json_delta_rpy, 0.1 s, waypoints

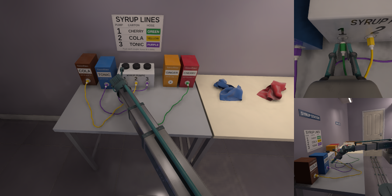R 833 371 881, 73 1 -68, 2 -100 0, 19. Base. Head 2 44. Camera 36 173 1523, 72 3 -70, 4 -100 0

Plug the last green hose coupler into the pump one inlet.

{"arm": {"position": {"x": 22.0, "y": 0.8, "z": -2.0}, "rotation": {"roll": 0.0, "pitch": -0.7, "yaw": -0.1}, "grip": 0.00}, "base": {"forward": 0.0, "left": -0.7, "turn_left": 0.0}, "head": {"pan": 0.7, "tilt": 0.0}}
